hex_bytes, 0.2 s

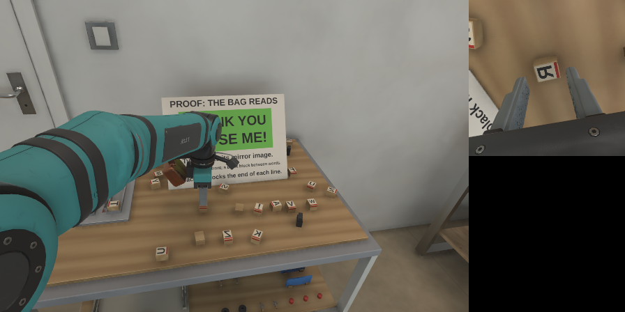R -64 561 617, 0 100 0, 7 0 -100, 43. Camera 631, 3 56 83, 100 -5 0

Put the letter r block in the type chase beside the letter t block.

7F58048498008007FF9C0
